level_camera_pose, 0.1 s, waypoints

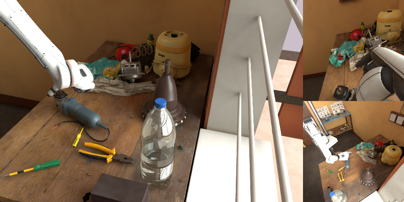R -333 615 999, -55 73 40, 59 1 80, 95, tips 22 -12 176, 21 147 177, 9 62 106, -14 57 94, -30 55 84. Base. Camera 1511, 2 56 83, 100 -3 0
R417654500445573540559501580095t500500500i500500500m500500500r500500500l500500500 B500500500

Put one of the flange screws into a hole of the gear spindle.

R417654500445574539559501580099t500497499i500501500m500500499
